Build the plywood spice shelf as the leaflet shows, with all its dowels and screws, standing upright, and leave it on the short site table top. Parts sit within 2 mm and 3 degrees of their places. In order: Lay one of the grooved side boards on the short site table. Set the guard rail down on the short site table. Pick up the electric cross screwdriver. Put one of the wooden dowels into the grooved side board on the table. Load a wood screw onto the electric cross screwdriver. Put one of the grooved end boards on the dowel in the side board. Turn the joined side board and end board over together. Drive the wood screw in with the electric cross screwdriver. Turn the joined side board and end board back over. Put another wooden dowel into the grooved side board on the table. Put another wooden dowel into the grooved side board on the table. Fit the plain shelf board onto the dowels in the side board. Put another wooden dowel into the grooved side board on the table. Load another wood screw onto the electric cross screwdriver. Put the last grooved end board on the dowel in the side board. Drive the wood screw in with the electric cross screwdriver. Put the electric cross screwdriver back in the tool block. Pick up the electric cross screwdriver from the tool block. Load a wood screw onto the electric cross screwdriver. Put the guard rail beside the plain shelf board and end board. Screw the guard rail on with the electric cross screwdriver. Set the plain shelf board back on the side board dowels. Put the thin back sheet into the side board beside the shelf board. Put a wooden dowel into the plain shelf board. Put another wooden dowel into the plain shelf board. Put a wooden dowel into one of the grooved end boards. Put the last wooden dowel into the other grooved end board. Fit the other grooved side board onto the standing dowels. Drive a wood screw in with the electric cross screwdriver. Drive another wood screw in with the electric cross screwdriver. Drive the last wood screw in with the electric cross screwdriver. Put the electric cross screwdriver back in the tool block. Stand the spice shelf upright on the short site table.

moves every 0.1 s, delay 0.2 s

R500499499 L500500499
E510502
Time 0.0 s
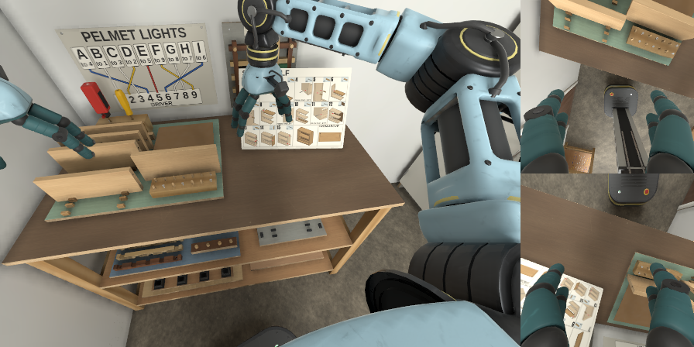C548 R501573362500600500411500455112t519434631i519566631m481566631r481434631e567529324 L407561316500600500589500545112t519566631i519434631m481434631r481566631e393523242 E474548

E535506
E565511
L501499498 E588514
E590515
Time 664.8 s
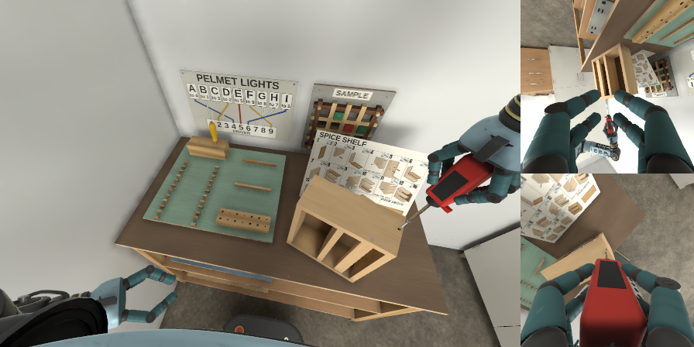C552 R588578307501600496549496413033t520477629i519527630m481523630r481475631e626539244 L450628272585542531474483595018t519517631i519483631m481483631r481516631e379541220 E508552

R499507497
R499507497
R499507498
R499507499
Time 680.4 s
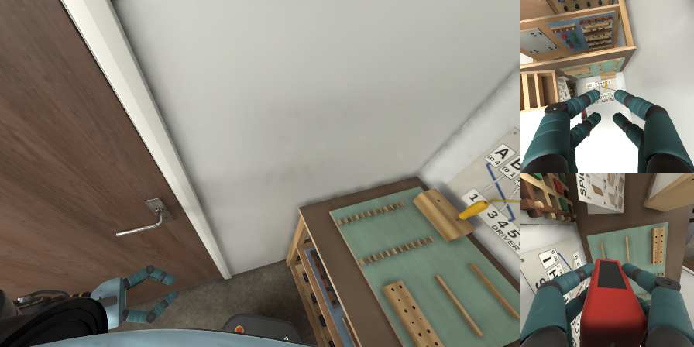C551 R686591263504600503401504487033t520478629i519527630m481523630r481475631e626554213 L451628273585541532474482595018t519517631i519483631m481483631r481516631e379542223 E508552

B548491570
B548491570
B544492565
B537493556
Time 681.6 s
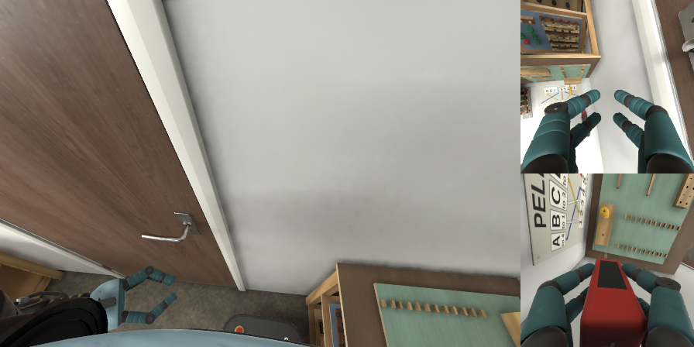C552 R686592261504600502401504487033t520478629i519527630m481523630r481475631e626554214 L450628272585542531474482595018t519517631i519483631m481483631r481516631e379541220 E508552

hold
hold
hold
hold
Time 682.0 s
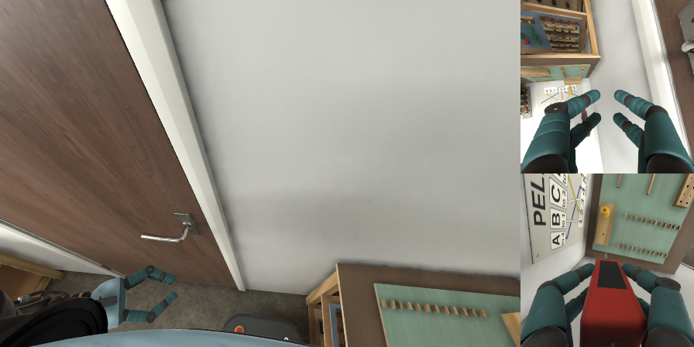C552 R686592262504600502401504487033t520478629i519527630m481523630r481475631e626554214 L450628272585542531474483595018t519517631i519483631m481483631r481516631e379541219 E508552

E492500
E470500
E439499
E405497
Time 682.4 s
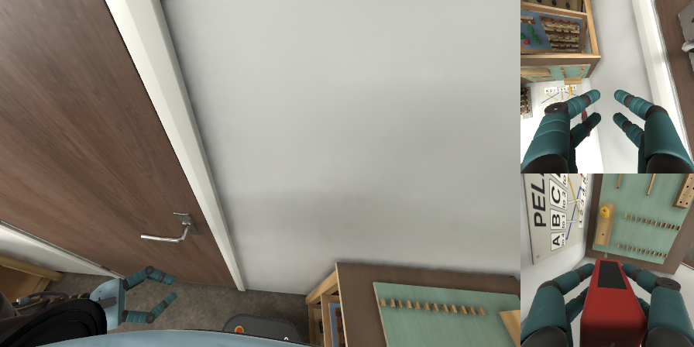C552 R686592265504600502401504485033t520478629i519527630m481523630r481475631e626554216 L450628271585542533472482594018t519517631i519483631m481483631r481516631e379542218 E507552

E376496
E356496
E348496
E352496
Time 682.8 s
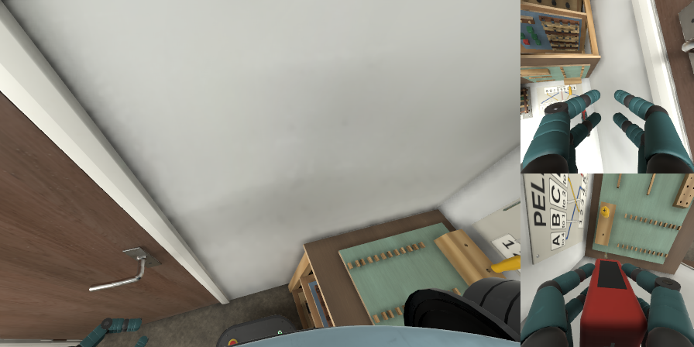C551 R659592334503600503415504448033t520478629i519527630m481523630r481475631e623554266 L439628248565542563438483576018t519517631i519483631m481483631r481516631e394542172 E484551

E367496
E393497
E427498
hold
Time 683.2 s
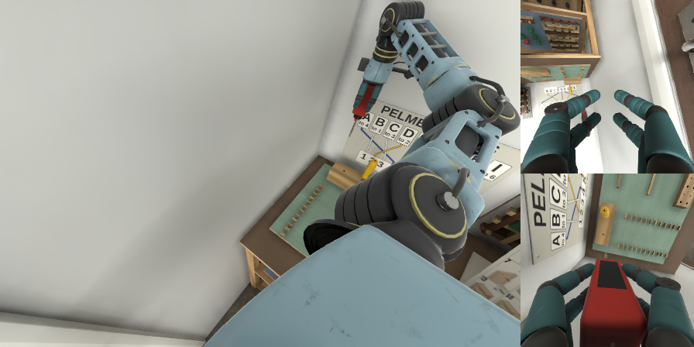C550 R582592402500600504454504411033t520478629i519527630m481523630r481475631e587554325 L439628213523542588407483532018t519517631i519483631m481483631r481516631e442542125 E453550

hold
hold
hold
hold
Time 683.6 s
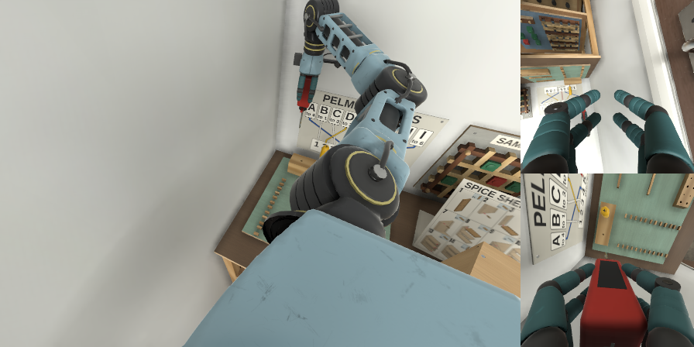C550 R537592417499600504478504403033t520478629i519527630m481523630r481475631e561554344 L446628199500542591402483508018t519517631i519483631m481483631r481516631e470542114 E438550

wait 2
R500499498 L500502499
R500504498e500505500 L500506499e500506500
R499510498e500512500 L499512498e500512500
R499518498e499520500 L499519498e500519500
R499524499e500522500 L499526498e497525499
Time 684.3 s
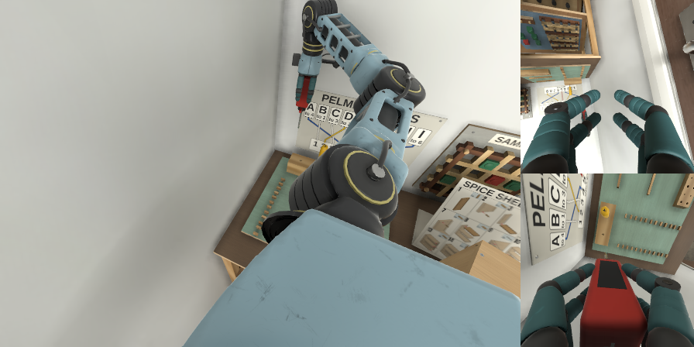C550 R536593417499600504478504402033t520478629i519527630m481523630r481475631e561554344 L446629199500542591402483508018t519517631i519483631m481483631r481516631e470542113 E438550

R500523499e501520500 L500526499e497525499
R500522498e501520500 L500525499e498524500
R500522498e500523500 L500525498e500524500
R500522498e500524500 L500524498e500524500
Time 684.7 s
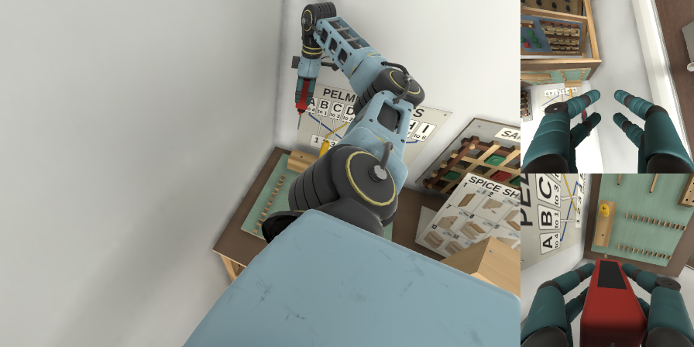C550 R536595417499600504478504402033t520478629i519527630m481523630r481475631e561554343 L446631198500541591402483508018t519517631i519483631m481483631r481516631e470543113 E438550

R500519498e500522500 L500522498e500521500
R499518498e500522500 L499521499e500521500
R499520498e500523500 L499523499e500523500
R499521499e499524501 L499523499e501523500
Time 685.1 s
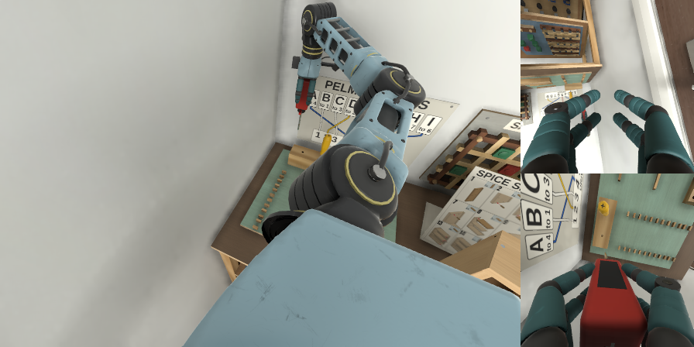C550 R536595417499600504478504402033t520478629i519527630m481523630r481475631e561554343 L446631198500542591402483508018t519517631i519483631m481483631r481516631e470543113 E438550

R500522499e499525500 L500524498e501525501
R500524498e500526500 L500526498e500526500
R500522498e500524500 L500525499e500524500
R500523498e500525500 L500525499e500525500
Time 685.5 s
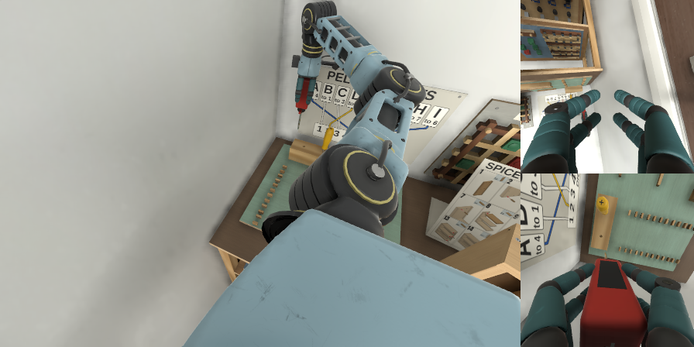C550 R536594417499600504478504402033t520478629i519527630m481523630r481475631e561553344 L446630198500542591402482508018t519517631i519483631m481483631r481516631e470542113 E438550

R499523498e500525500 L500525499e500525500
R499523498e500525500 L500525498e500525500
R500520499e500523500 L500523498e500522500
R500517499e499523501 L499520498e502520501
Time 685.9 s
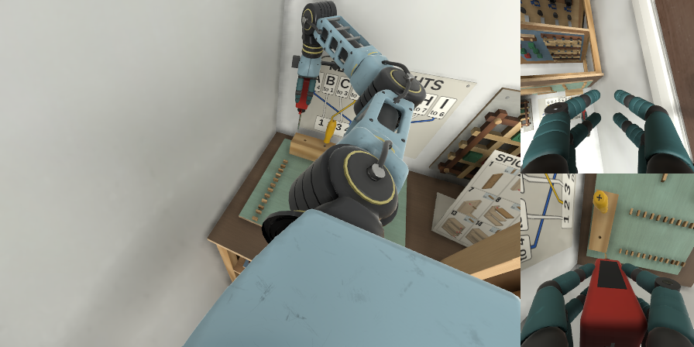C550 R536594417499600504478504402033t520478629i519527630m481523630r481475631e561554344 L446630199500542591402483508018t519517631i519483631m481483631r481516631e470543113 E438550

R500513499e498521501 L499515499e503516501
L500509499
hold
hold
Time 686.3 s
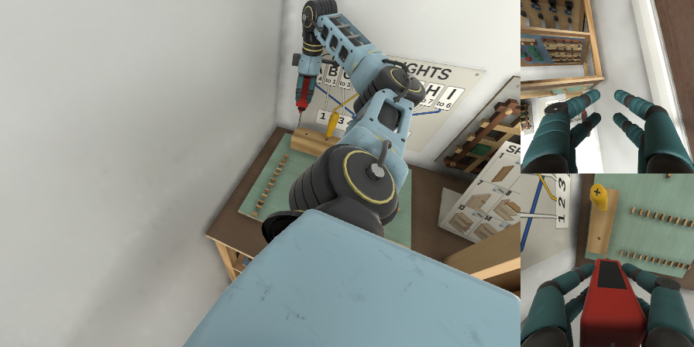C550 R536592417499600504478504402033t520478629i519527630m481523630r481475631e561554344 L446628198500542591402483508018t519517631i519483631m481483631r481516631e470542113 E438550

hold
hold
R515496507497502500500
R529495515495505501500
R533501517494506501500
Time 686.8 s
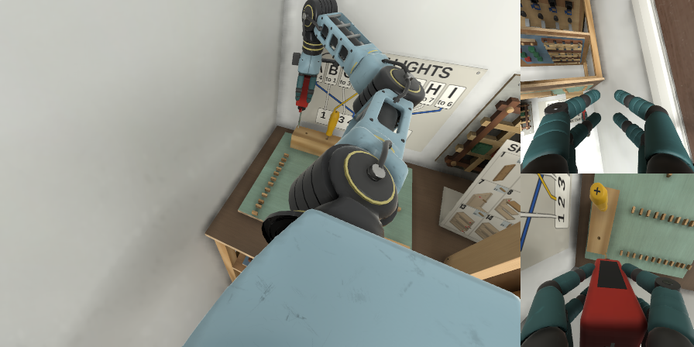C550 R536592417499600504478504402033t520478629i519527630m481523630r481475631e561554344 L446629198500542591402483508018t519517631i519483631m481483631r481516631e471542114 E438550

R526510513495505501500
R515518507
R506520502
R502514500
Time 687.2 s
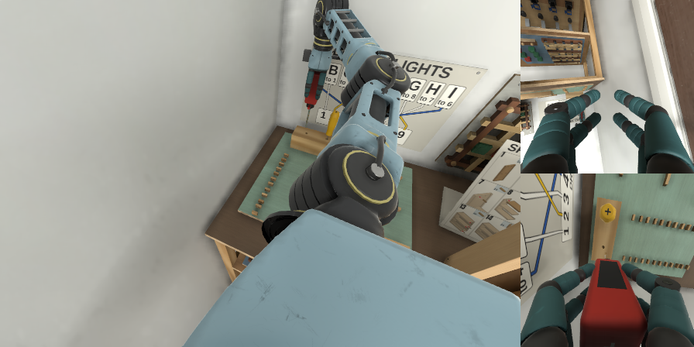C550 R546593422497600497473497404033t520478629i519527630m481523630r481475631e553551348 L446628198500542591402483508018t519517631i519483631m481483631r481516631e470542113 E438550

hold
hold
hold
hold
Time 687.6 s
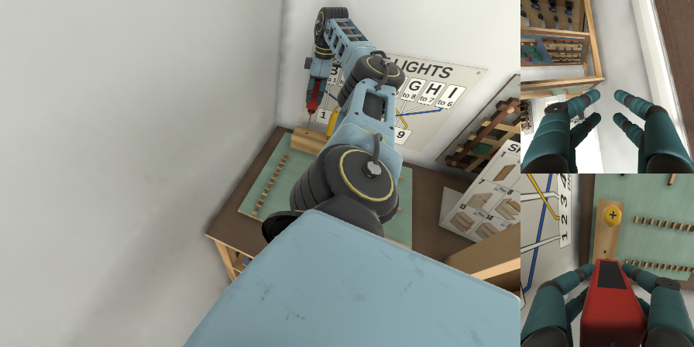C550 R547599423498600497472496404033t520478629i519527630m481523630r481475631e552551348 L446629198500542591402483508018t519517631i519483631m481483631r481516631e471542113 E438550

hold
hold
R498498498
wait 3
R500500499
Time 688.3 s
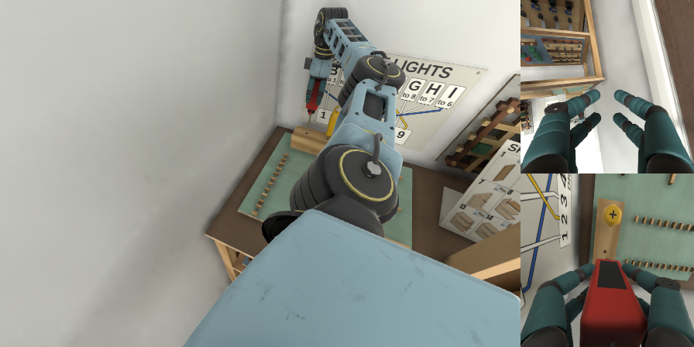C550 R547599423498600497472496404033t520478629i519527630m481523630r481475631e553551348 L446629198500542591402483508018t519517631i519483631m481483631r481516631e470542113 E438550

R500503499
R500505499
R500507499
R500507499
R500506499
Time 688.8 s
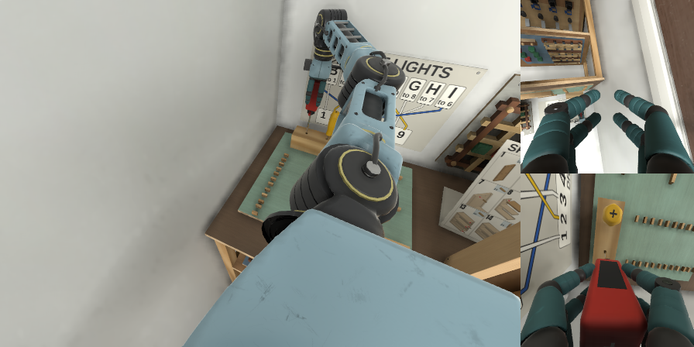C550 R547600423498600497472496404033t520478629i519527630m481523630r481475631e552551348 L446629198500542591402483508018t519517631i519483631m481483631r481516631e470542113 E438550

R500505499
R500503499
R500501498
hold
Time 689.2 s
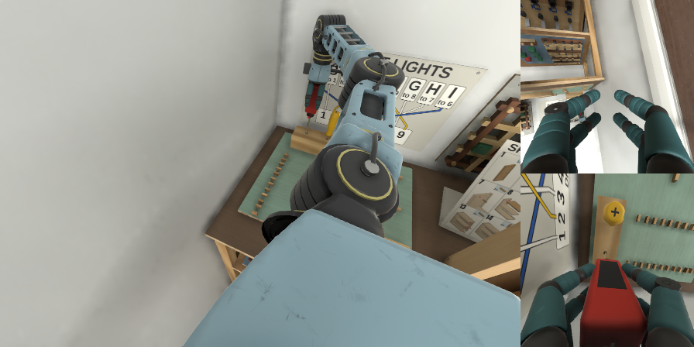C550 R547603423498600497472496404033t520478629i519527630m481523630r481475631e552552348 L446629198500542591402483508018t519517631i519483631m481483631r481516631e470542113 E438550

hold
hold
R500502499
R500507499
